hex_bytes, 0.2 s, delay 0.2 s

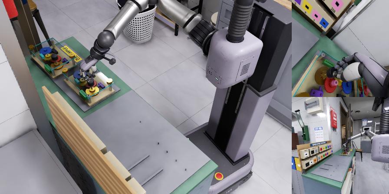R -254 946 984, 0 100 0, -92 0 -38, 6, tips 13 29 105, 20 48 105, 5 48 105, -8 34 56. Base. Camera 1054, 0 74 68, 100 0 0

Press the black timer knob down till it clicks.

802800812800800800FFF8018128007FF80380280080D801800800800800800800
